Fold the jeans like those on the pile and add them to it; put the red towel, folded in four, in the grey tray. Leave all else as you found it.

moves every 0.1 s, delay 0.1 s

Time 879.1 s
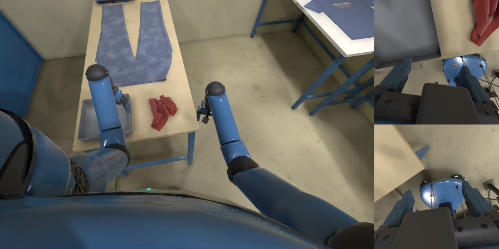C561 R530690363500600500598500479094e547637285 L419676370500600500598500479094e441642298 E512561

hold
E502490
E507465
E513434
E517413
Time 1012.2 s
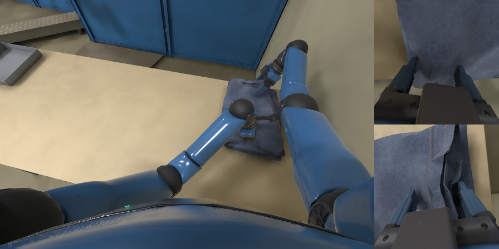C560 R585662396458591492523519596087e583600326 L572661334548588509522478595087e486636280 E500560

R501498505500500500506 L498499495499500499506
R501498505 L498499495
R501499504 L498499495500500499500
hold
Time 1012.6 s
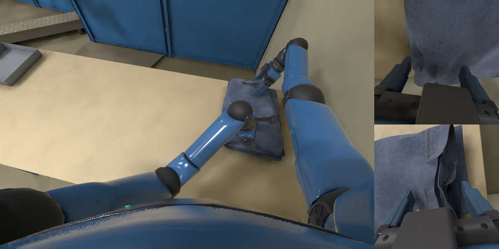C560 R585661398458591492523519596094e584593329 L572661332549587508523478595094e485637279 E500560

L500499499
hold
hold
hold
R500499500
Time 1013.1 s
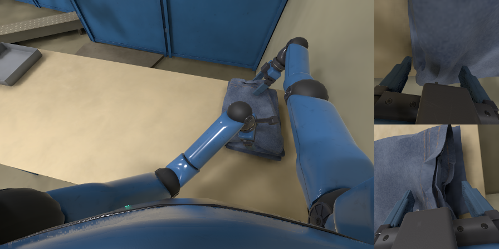C560 R585661398458591492523519596094e584593329 L572661332549587508523478595094e485637279 E500560

hold
L500500501
hold
hold
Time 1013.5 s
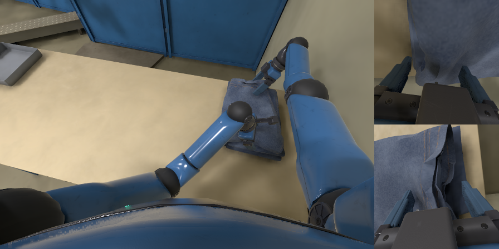C560 R586661398458591492523519596094e584592329 L572661332549587508523478595094e485637279 E500560

hold
R500498500 L500498499
R500494500e500496499 L500493499e500494500
R500487499e500489499 L500487500e500487500
R500481499e500483499 L500481500e500481500
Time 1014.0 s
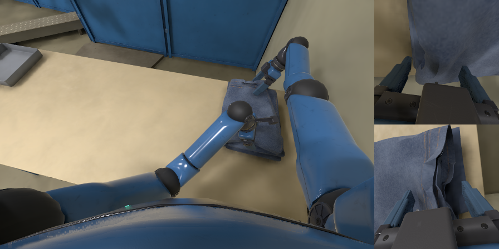C560 R586660398458591492523519596094e584593329 L572660332549587508523478595094e485638279 E500560

R499476499e500484498 L500477499e500479501
R499475500e500484498 L500475499e501479501
R500478500e500483499 L500477500e500480501
R500480500e500482499 L500480500e500481501
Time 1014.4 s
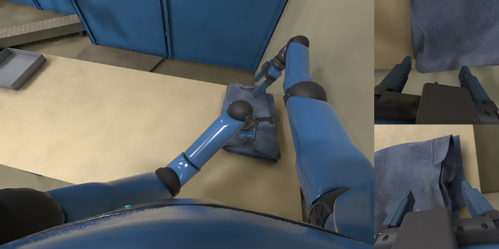C560 R585659399458591492523519596094e584594329 L572659332549587508523478595094e486637280 E500560

R500481500e500481500 L500482500e499481500
R500481500e500481500 L500481500e499481500
R500481499e500481500 L500482500e499481500
R500481499e500480500 L500481500e499480500
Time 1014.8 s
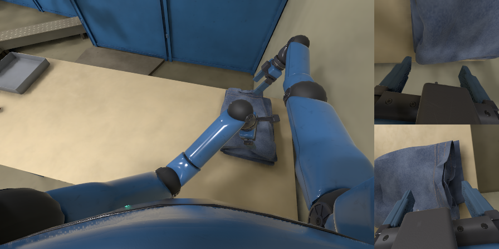C560 R585659398458591492523519596094e584595328 L572659332549587508523478595094e486638279 E500560

R500481500e500479500 L499481499e499480500
R500479500e500480500 L500480499e499480500
R500479500e500480500 L500480500e500480500
R500480500e500481500 L500480500e500480500
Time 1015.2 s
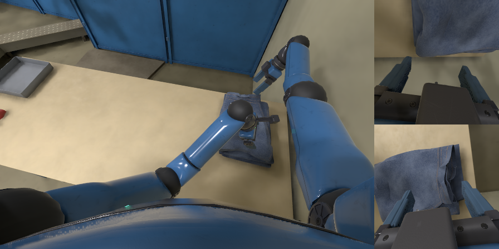C560 R586659398458591492523519596094e584594328 L572659332549587508523478595094e486637279 E500560

R500481500e500481500 L500481500e499481500
R499483499e500480500 L500483500e499481500
R500488500e501477501 L500488500e498483499
R500495500e501486501 Le498491499
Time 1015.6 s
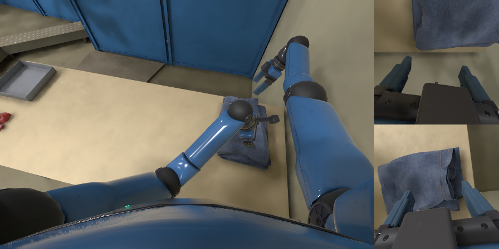C560 R585660398458591492523519596094e584595329 L572660332549587508523478595094e486638279 E500560

Re500497500
L500499500
hold
hold
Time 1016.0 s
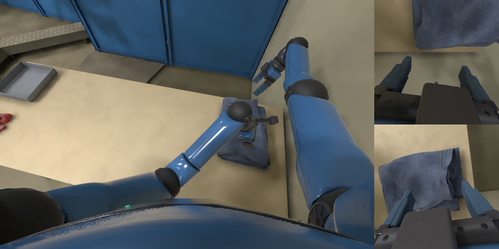C560 R586661398458591492523519596094e584592329 L572661332549587508523478595094e485637279 E500560

L494500503502502501500
L488501506504503504500
L481502510507504506500
L476503512509505508500
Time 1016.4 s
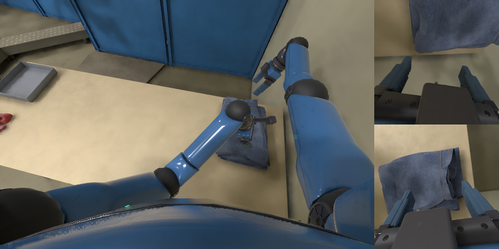C560 R586661399458591492523519596094e584592329 L567661335545589512528474592094e484638279 E500560

L472504514510506509500
L469504516510507510500
L467503516511507511500
L466504514512507511500
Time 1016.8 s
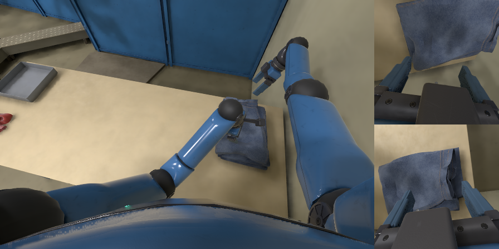C560 R586661398458591492523519596094e584592329 L554663341533592522541465584094e480640278 E500560

L466504514512507510500
L465504514511507510500
L464503514511507511500
L463503514511506511500
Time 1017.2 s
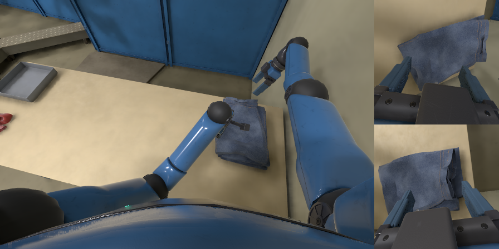C560 R586661398458591492523519596094e584592329 L538665348522591535556459572094e474643275 E500560

R500499500500501500500 L463503514511507510500
R500499500500503499500 L463504513509508510500
R499501499501508498500 L463504511505509509500
R498502497502513496500 L463505510500510507500
